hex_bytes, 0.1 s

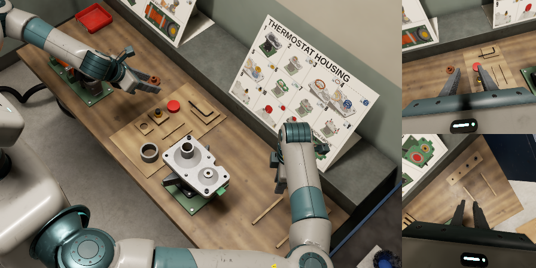R 227 1243 616, -1 100 -1, -8 -1 -100, 24. L -163 1244 986, 52 78 36, 58 -1 -81, 54. Base. Camera 2234, 0 84 54, 100 0 0

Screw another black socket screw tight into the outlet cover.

8E97EE8918027FF75BCFC80080080080080080094E800800800
